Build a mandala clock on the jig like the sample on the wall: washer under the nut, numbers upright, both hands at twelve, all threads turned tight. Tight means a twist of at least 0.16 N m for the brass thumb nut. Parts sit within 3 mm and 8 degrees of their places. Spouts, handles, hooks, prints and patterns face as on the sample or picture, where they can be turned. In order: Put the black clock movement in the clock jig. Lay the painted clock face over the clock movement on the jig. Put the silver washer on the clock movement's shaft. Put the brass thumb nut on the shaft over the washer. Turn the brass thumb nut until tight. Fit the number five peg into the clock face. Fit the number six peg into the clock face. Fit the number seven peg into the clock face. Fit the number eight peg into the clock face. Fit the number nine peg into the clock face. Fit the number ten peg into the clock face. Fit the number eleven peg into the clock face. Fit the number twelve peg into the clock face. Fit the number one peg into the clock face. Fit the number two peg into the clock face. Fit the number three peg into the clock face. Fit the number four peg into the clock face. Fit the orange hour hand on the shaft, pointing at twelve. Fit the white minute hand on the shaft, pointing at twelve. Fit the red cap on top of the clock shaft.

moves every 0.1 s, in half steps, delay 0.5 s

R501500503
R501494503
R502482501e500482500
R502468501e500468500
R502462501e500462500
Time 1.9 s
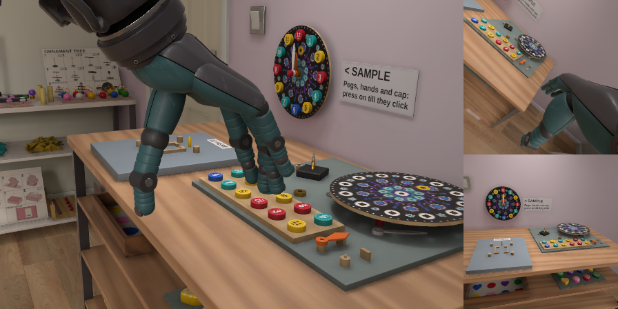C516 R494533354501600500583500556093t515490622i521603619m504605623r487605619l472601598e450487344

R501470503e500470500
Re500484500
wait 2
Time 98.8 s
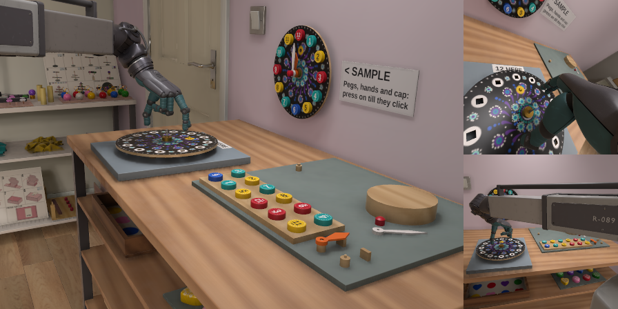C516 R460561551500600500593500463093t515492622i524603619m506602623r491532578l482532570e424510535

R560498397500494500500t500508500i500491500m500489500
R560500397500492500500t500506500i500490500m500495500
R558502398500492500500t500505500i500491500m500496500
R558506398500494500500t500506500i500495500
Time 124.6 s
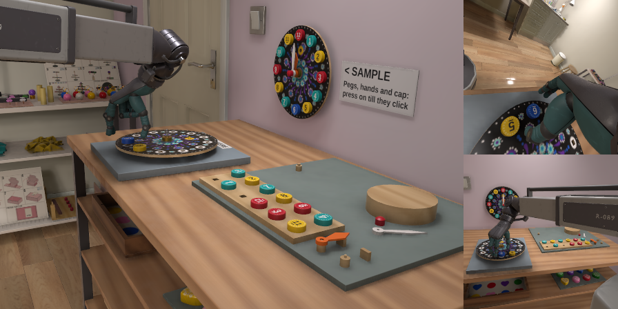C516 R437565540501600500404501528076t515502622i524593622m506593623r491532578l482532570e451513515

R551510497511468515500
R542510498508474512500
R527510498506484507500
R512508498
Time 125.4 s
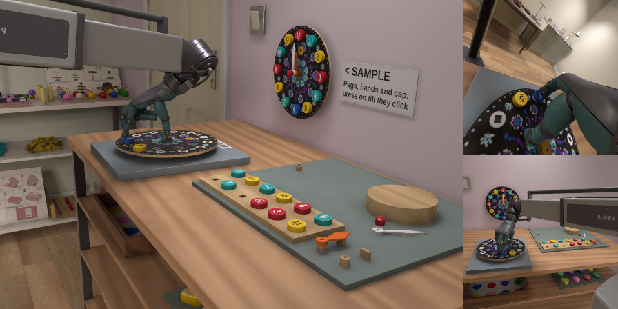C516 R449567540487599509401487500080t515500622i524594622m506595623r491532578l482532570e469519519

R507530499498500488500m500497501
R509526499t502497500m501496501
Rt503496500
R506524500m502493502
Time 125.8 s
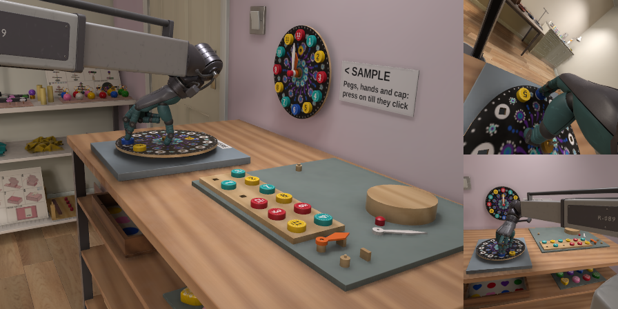C516 R449568540487599509401487498080t515500622i524595622m506596623r491532578l482532570e469520520

R502516501498500504500t503494501i500497501m502492502
R497506501499500508500t504493501m502491502
R498494499501500509500t504493501i500497501m501491501
R500484500499500508500t504494500i500499500m500494500
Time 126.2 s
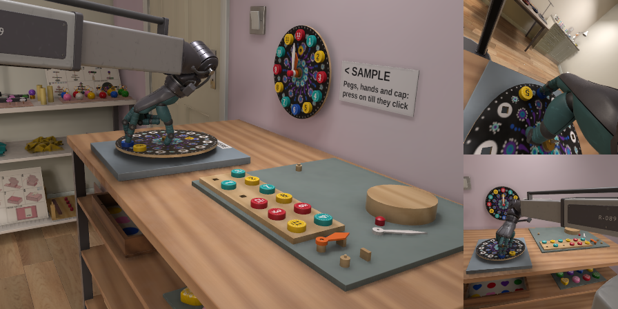C516 R450569540494599509400494499079t513504622i523596621m505600622r491532578l482532570e467519519

R500476500496500500500i500501500m499501499
R498474499494500493500t499501500m499504499
R496482498495500491500t498503500
R498490499
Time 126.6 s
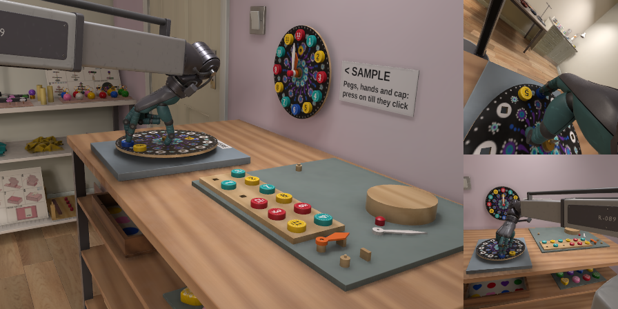C516 R450569540490599509400490499078t514501622i523594622m507594624r491532578l482532570e468519519

R501494498499500497500m500501500
Rt499501500
hold
hold
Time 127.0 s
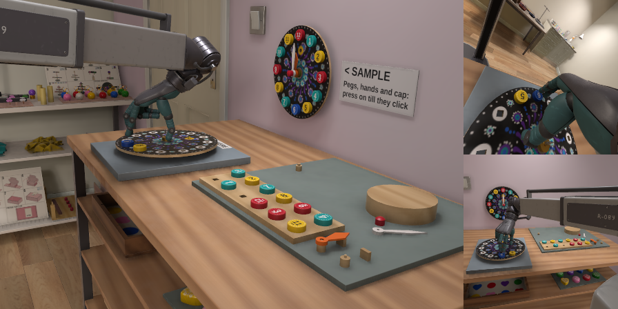C516 R449565540491599506400491499082t518497622i524594622m506593623r491532578l482532570e467516520

R513492490500504500500t500503500i500497501m500496500
R526484479500508500500t500506500i500493501m500493500
R547478459500514500500t500510500i500490501m500490500
R566478441498520499500t500511500i500489501m500489500
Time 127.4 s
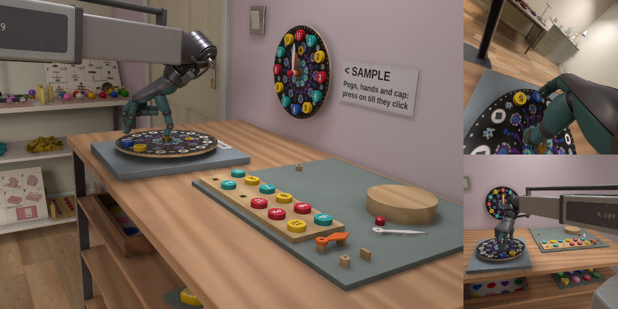C516 R449564540493600505400494499080t516500622i524595622m506595623r491532578l482532570e466514521

R580486427497524497500t500509500i500489500m500489500
R584494423497526497500t500507500i500490500m500489500
R587500422496526498500t500505500i500497500m500495500
R587502422496524498500t500506500i500497500m500496500
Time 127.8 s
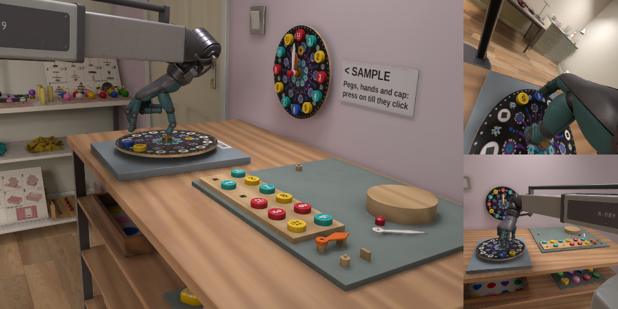C516 R453561537494600505400494503072t515504622i523590623m506590623r491532578l482532570e468512518

R589504422497524497500t500499500i500497500m500498500
R589504422497524497500t501513497i499488499m500490498r500499497l501500498
R587506422496526498500t499498500i500499500m500499500r500499500l501500501
R587510422496526498500t499501500m500502500
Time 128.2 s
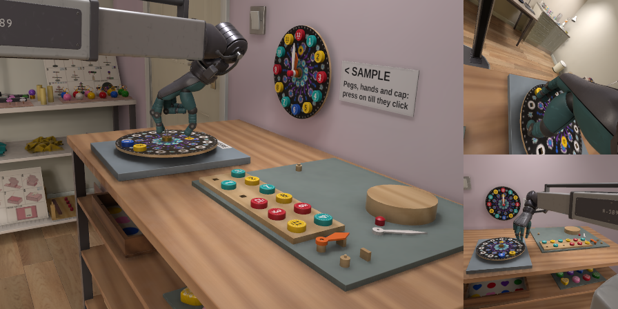C516 R472559519496600504403495523046t515515622i523577623m506576623r491532578l482532570e484509497

R586514423497524497500t499498501r500500501
R586516423496524498500
R586520425496524498500t500501500
R582524428496524498500
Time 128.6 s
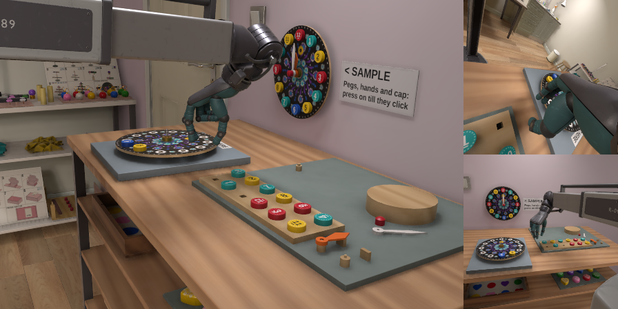C516 R490560503498600503409497541032t516523621i523569623m506570622r491531577l482532569e498509479

R563524444496518498500
R542524461498512499500
R523518481499506497500
R509512493
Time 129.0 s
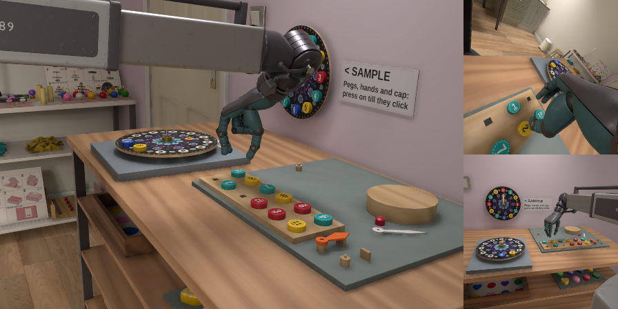C516 R509563486499600501418498557039t515520622i523574623m506575623r491531579l482532571e512512462

hold
R500502500500500500500
hold
R500500500
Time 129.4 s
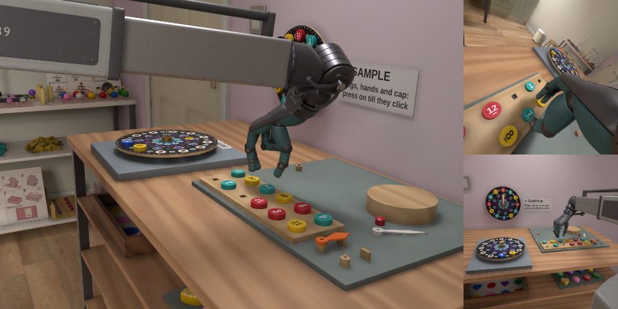C516 R518568478499600500424499565039t515521622i523574623m506575623r491531579l482532571e519515454

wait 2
R502504501
R502510501
R502518501
R502524501
R502526501
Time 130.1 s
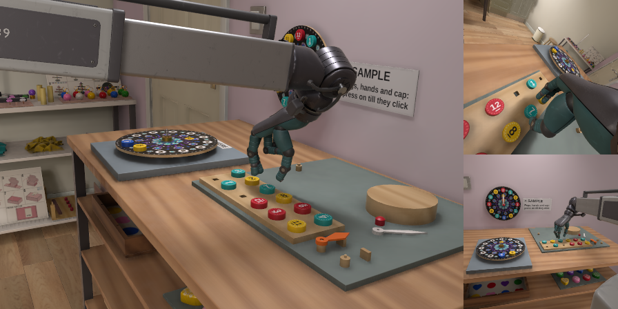C516 R519569477500600500424500565039t515521622i523574623m506575623r491531579l482532571e519516453

R503522499
R501516498
R500510500
hold
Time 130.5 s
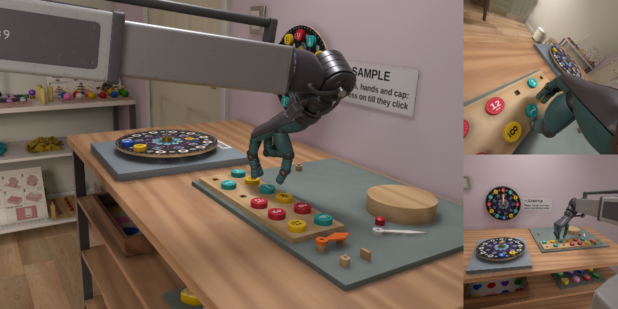C516 R519571477500600500424500565039t515521622i523574623m506575623r491531579l482532571e519518453

Rt500502500i500497500m500499500
Rt500505500i500494500m500495500
Rt500509500i500491500m500492500
Rt500512500i500494500m500490500
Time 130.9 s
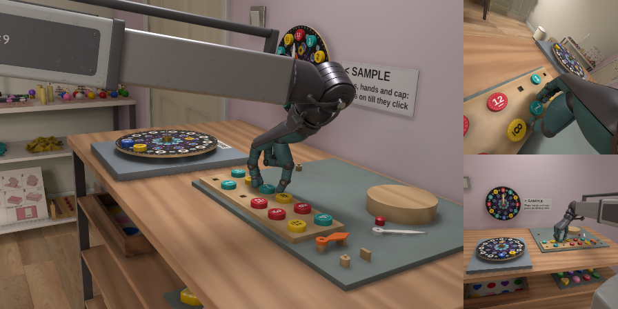C516 R519575477500600500424500565039t515521622i523574623m506575623r491531579l482532571e520522453

R500504500i500495500m500496500
Rt500504500i500499500m500501500
Rt501506498i500494499m500497499r500500498l500500499
Rt502513495i499490498m500492497r500499496l501500497
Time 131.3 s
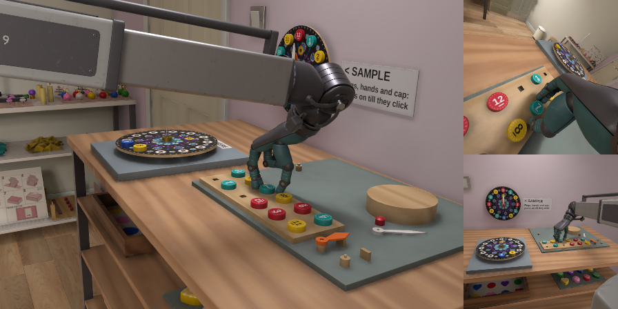C516 R519576477500600500424500565037t515521622i523572623m506573623r491531579l482532571e519522453

Rt502519493i498486497m500488496l502499496
Rr500499496l502500496
Rt502519493r500499496l502500496
Rr500499496l501499496
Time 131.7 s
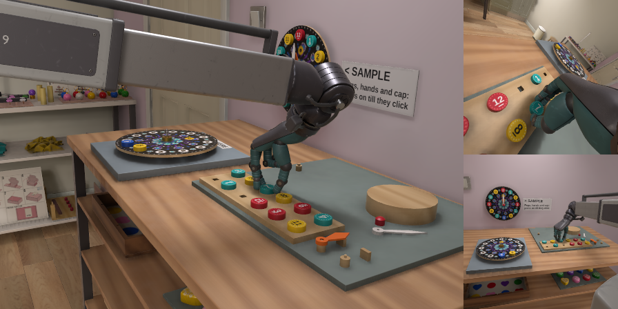C516 R519576477501600500424501565026t515527623i524568624m506568623r491531579l482532571e519522453

Rr500499496l501499496
R503502499t502519494r500499496l501499496
R503498499r500499496l501500496
R503490499r500499496
R502478501i498487497r500499496l500500498
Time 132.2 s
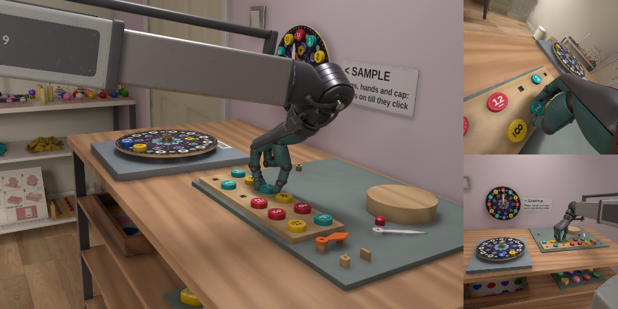C516 R519576477500600500424500565023t515528621i524566623m507566623r491530574l483531565e519523453

R499470502500502500500r500500496l500501498
R486466512500510500500
R469464526500518500500r500500497
R445466549500532500500
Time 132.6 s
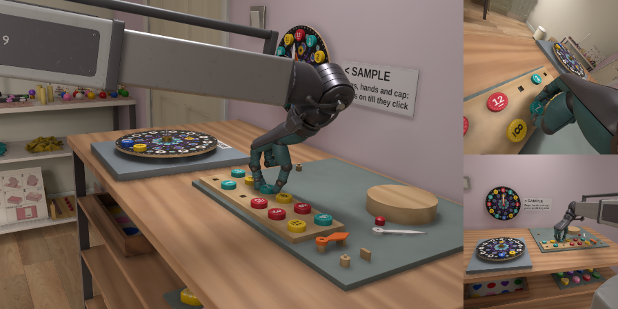C516 R519576477500600500424500565023t515528622i524566623m507566623r492529570l484530560e519522453

R424472568500544500500r500500497
R413476578500550500500
R409480583502554501500
R406482584502554501500
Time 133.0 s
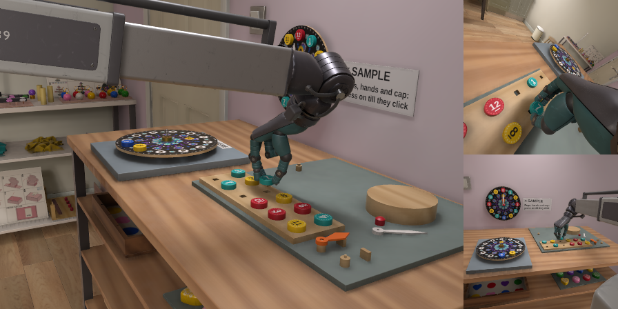C516 R518570478500600500426500567023t515528622i524566623m507566623r492528566l483531557e518518453

R404484583503554499500
R407486582503554499500
R407486582503556499500
R407486582501556498500
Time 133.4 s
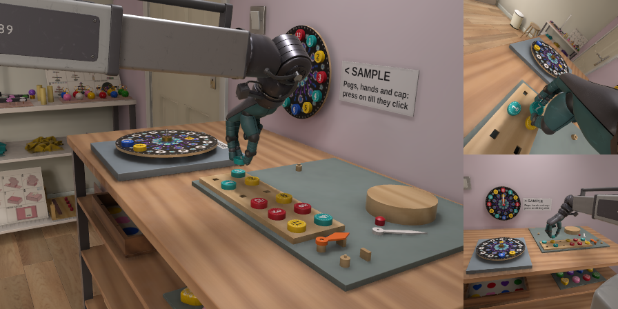C516 R503564491500600499448501586023t515528622i524566623m507566623r492528565l483531556e499512458

R406486584501554498500
R406488584503554499500
R406488584503554499500
R407492582501554498500
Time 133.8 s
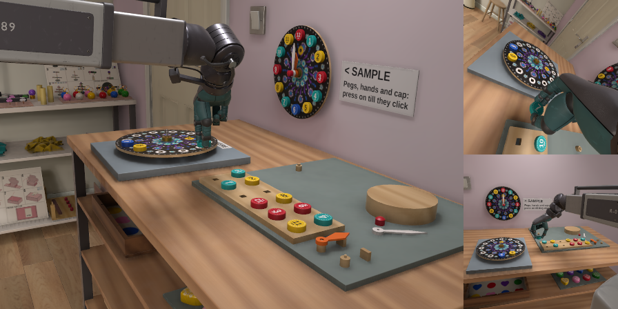C516 R483560509500600500485500599023t515528622i524566623m507566623r492528565l483531556e471509467

R410498581501554498500
R416514577503554499500
R423530570503550499500
R443540554502540501500
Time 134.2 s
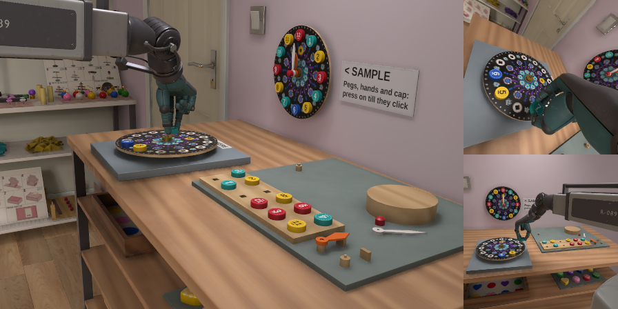C516 R463558527501600500525500597023t515528622i524566623m507566623r492528565l483531556e444506479

R464542535500528500500
R482530516500516500500
R496516505
R503506499
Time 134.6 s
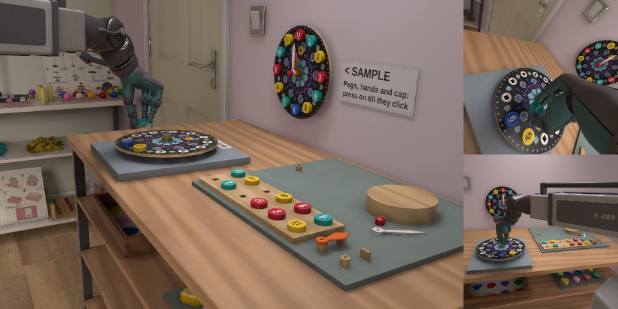C516 R443558544502600500560499580023t515528622i524566623m507566623r492528565l483531556e419506496

hold
hold
hold
hold
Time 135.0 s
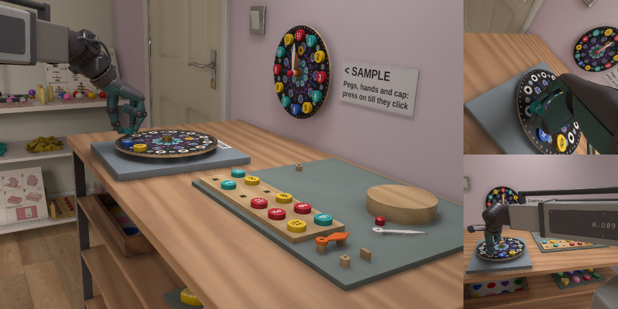C516 R434566553503600500576498565023t515528622i524566623m507566623r492528565l483531556e408513508

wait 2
R502502501503506503500
R502504501506508507500
R502506501504506506500
R502506501
R500506500
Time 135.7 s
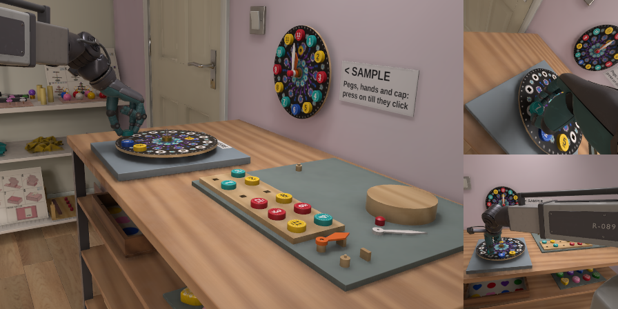C516 R434566553503600500576498564023t515528622i524566623m507566623r492528565l483531556e408514508

Rt502515495i499491498m499493497
Rt501505499i500497500m500498500r500500499
Rt500499500i500501500m500501500r500500501l500500501
Rr499500500l500500499
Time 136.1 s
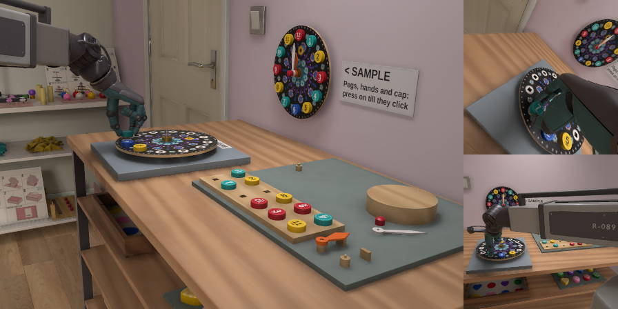C516 R434567553499600503579499561023t515528622i524566623m507566623r492528565l483531556e408514508

Rt500499500i499501500m500501500r500500499l500500499
Rm500501500r500500499l501500500
Rt500497500i500504500m500503500l500500501
Rt500495500i500508499m500505500r500500503l500499504
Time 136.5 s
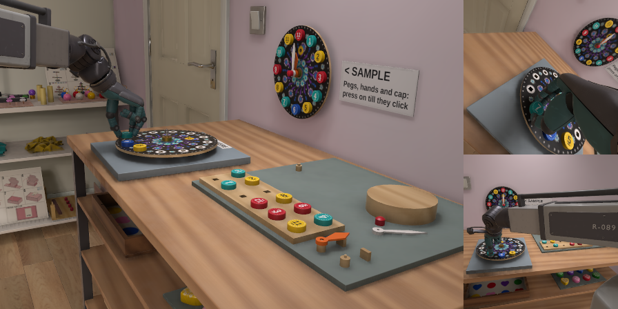C516 R433568553499600503579499561024t515528622i524566623m506566623r492528565l483531556e408515508

Ri500506499r500500505l500499507
Rt500498500i500502499r500502509l500500506
Rl500501510
Rr500501504
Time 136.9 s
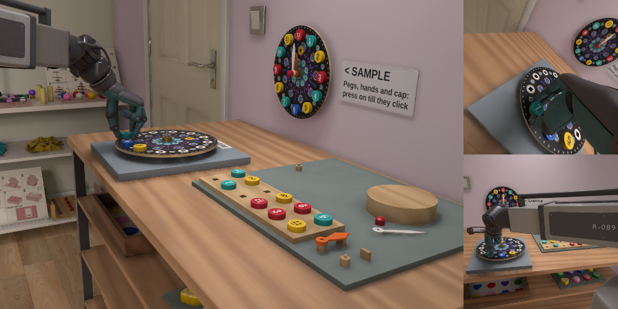C516 R433568553499600503579499561028t515526622i524568624m506568623r492528565l483531556e408515508

R503498499t500499500i500501500m500502500r499501504l499502507
R503492499t500495500i500505500m500506500
R503484499t500492500i500508500m500509500r500501502l500501502
R503482499t500490500i500510500m500510500r500501501l500500502
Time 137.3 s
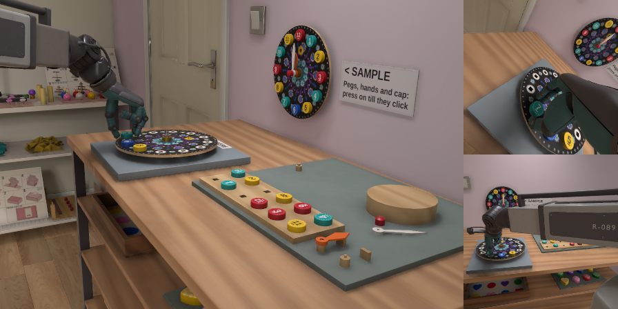C516 R434568553499600503579499561037t515522622i524574623m506573623r492529570l483530561e408515508

R503486499t500492500
hold
hold
hold
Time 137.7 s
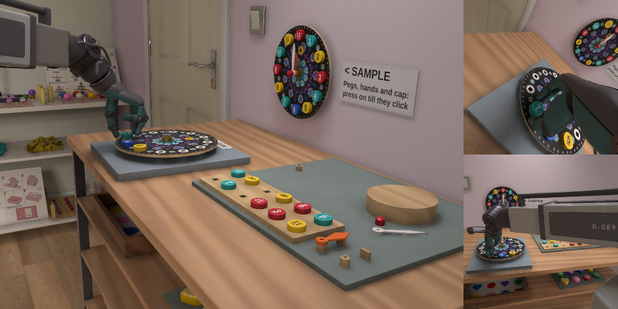C516 R434567553499600503579499561040t515521622i524575623m506575623r491531577l482532569e408514508

R504500500500488500500
R506498500500472500500
R510498498500450500500
R512498496501432503500
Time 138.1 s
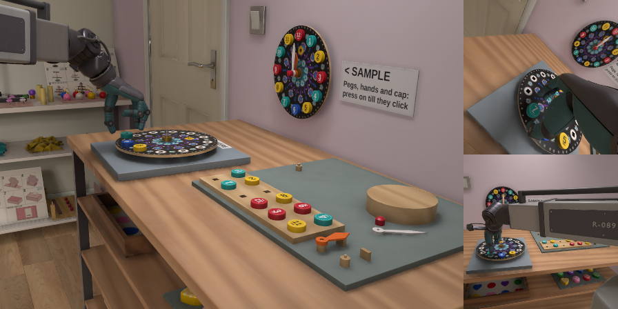C516 R434564553499600503579499561059t515511622i524584623m506584623r491532578l481532571e408512507

R514498497501420503500
R516496498502416501500
R516496498502416501500
R514496497501414503500
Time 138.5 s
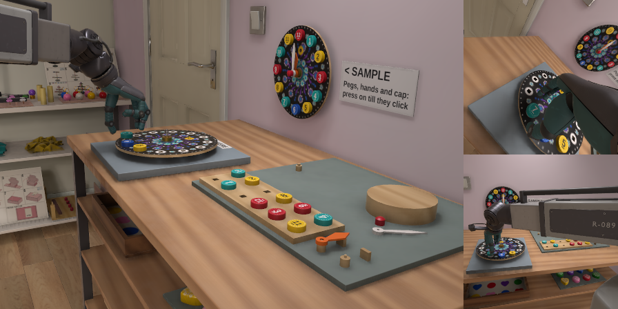C516 R434564553499600502573499568060t515510622i524585623m506585623r491532579l481532571e410512506

R514496497501414503500
R513496499501414503500
R513496499500414504500
R516496498500414504500
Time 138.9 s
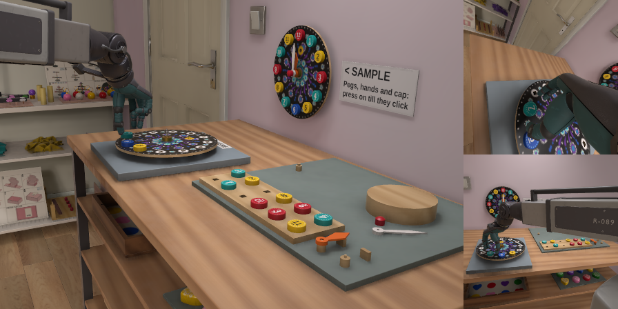C516 R436564552499600501520499598060t515510622i524585623m506585623r491532579l481532571e427512501

R517498496501414503500
R515498495501416503500
R514496497507420505500
R514496497512426507500
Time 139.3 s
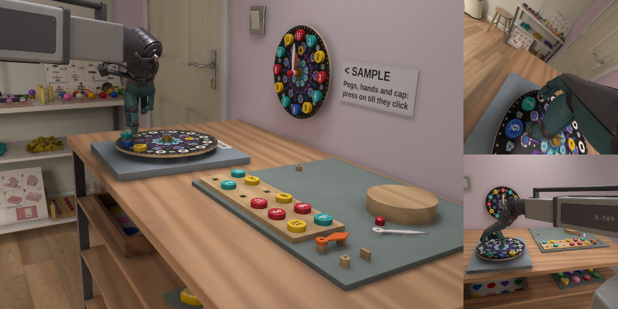C516 R439564552498600500466499594060t515510622i524585623m506585623r491532579l481532571e440512505

R510498496511444509500
R509498495510464508500
R506498496505482504500
hold
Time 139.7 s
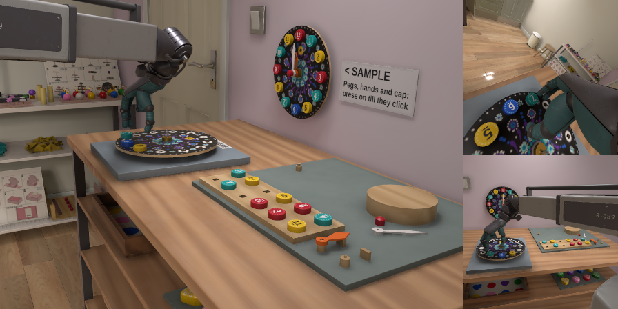C516 R441563551498600500418498557060t515510622i524585623m506585623r491532579l481532571e454512518

hold
hold
hold
R503506499503500503500
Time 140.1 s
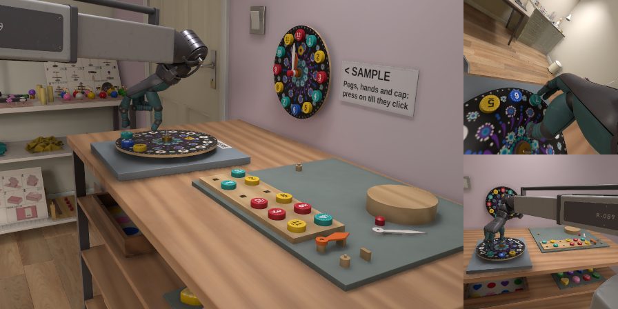C516 R443563551491599507402490516060t515510622i524585623m506585623r491532579l481532571e462514526

R505514498506500507500
R507520499505500509500
R505522498505500509500
R503518499504500506500
R503510499503500503500
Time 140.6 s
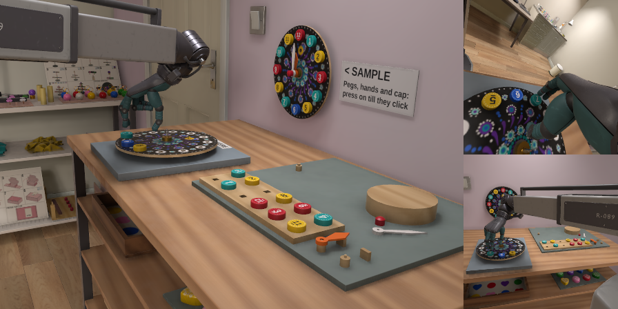C516 R443563551491599507402490515060t515510622i524585623m506585623r491532579l481532571e462514526

R503508499501500503500
R503512499
R503522499498500490500
R503532499496502479500
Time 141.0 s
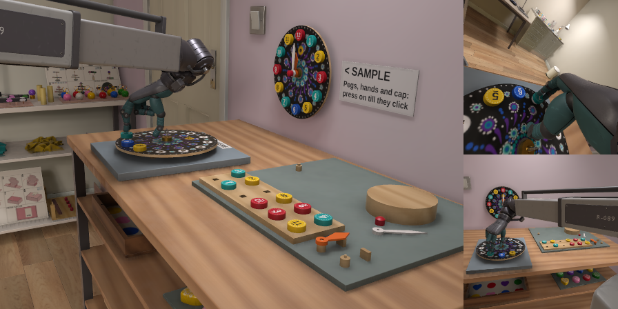C516 R444567551485598510402484515060t515510622i524585623m506585623r491532579l481532571e465520524

R503532499497502481500
hold
R506528500t502496501
R506526500498500499500m500496501
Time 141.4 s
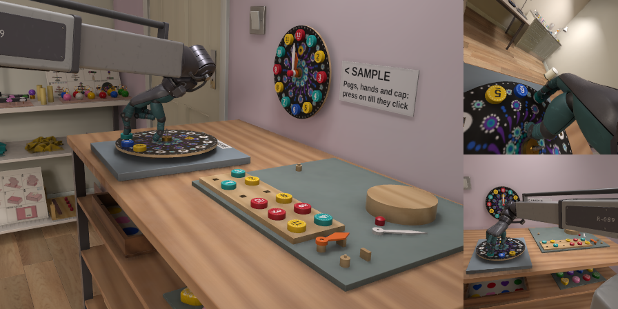C516 R444568551484598511403482515060t515510622i524585623m506585623r491532579l481532571e466521524

R502518501498500504500t502494502i500497501m500495501
R499508502501498509500t502493502i500496501m500494501
R499496502502498510500m500494501
R499486502501500509500t502493501m500498500
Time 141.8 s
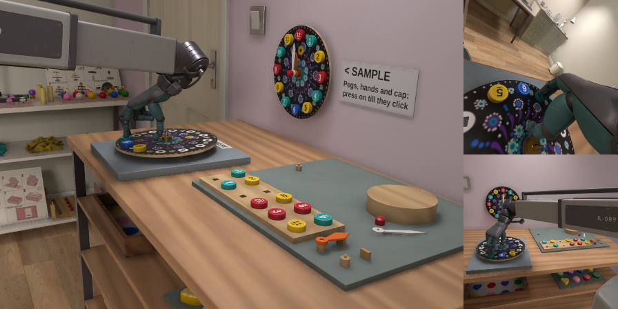C516 R444569551493599510402492516059t514513621i524587623m506588622r491532579l481532571e462519525

R500478500496500500500i500501500m500502500
R498474499492500492500t500500499
R498480499493500491500t499503499
R498488499497500492500
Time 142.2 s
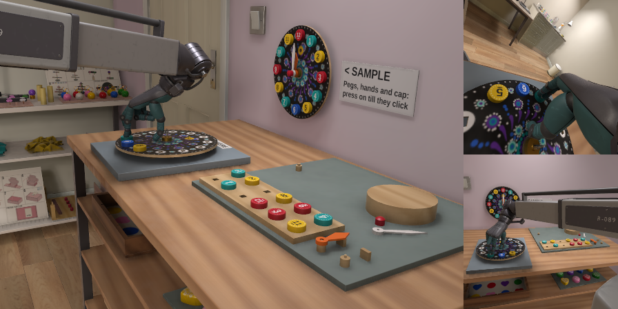C516 R444569551489599510402488515058t514512622i524585623m506585623r491532579l481532571e464520525

Rt499502500
R503498499
hold
hold
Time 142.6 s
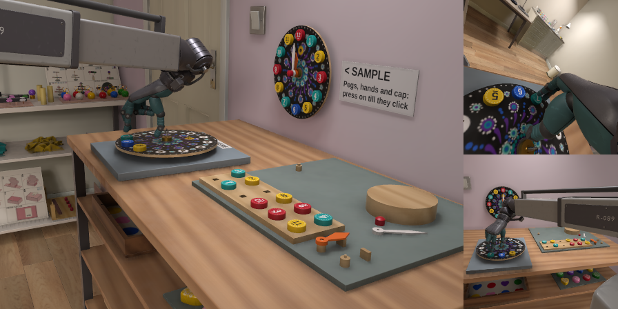C516 R444565551489599508402488515063t516506623i524585623m506584623r491532579l481532571e463516526

R512492488500504500500t500502500i500504500m500498500
R526484474498506499500t500505500i500500499m500495500
R546476452498510499500t500508500i500496500m500495500
R562476435498512499500t500510500i500491500m500494500
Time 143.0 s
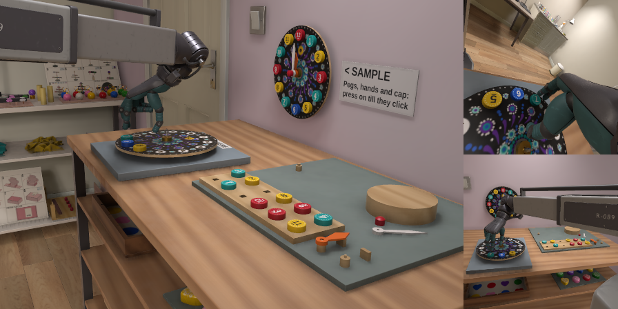C516 R443564551493600507402492515061t515509622i524585623m506585623r491532579l481532571e462514526

R574484421498514499500t500507500i500490500m500494500
R580492417498514499500t500498500i500501500m500497499
R583498416497514497500t501512497i499494500m500490498r500499497l501500498
R583500416497516497500t500495500i500497500m500498500r500500499l501501500
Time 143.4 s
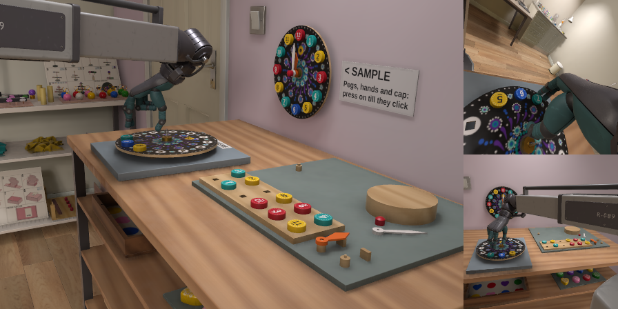C516 R447562548493600506402492518057t515512622i524586623m506582623r491532579l481532571e464513523

R581500415496516498500t500499500i500499499
R581500415496514498500t499497501i500501500m500503501
R583502416497514497500i500499500l500500501
R583502416497516497500t500502500
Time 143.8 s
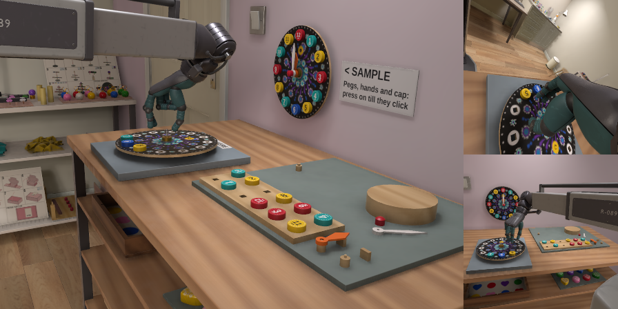C516 R465559529495600506405493530043t515519622i524579623m506575622r491532578l482532570e478509503

R581504415496516498500
R581506415496514498500
R583510416496514498500
R583512416496516498500
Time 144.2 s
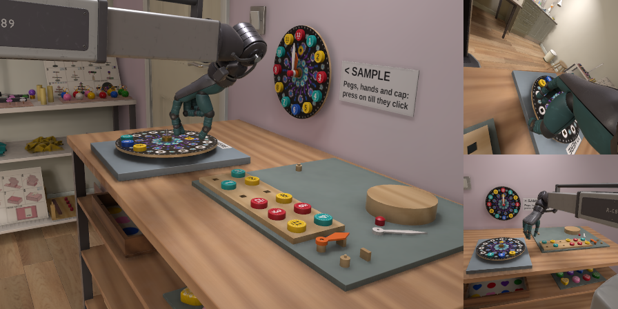C516 R480559513496600505408495539041t515519622i524577623m506574623r491532578l482532570e488509489

R580516417496516498500
R580518417496514498500
R580520418496514498500
R576522423496514498500
